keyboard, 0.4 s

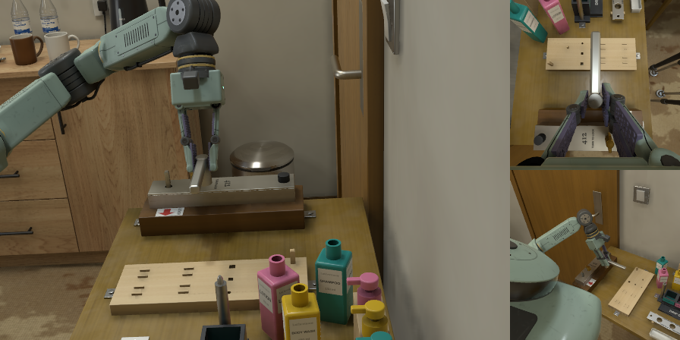R -122 449 1043, -1 91 -43, -100 1 4, 22. Base. Camera 610, -3 41 91, 100 8 0

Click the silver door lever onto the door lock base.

> a60 w49 k1 x10
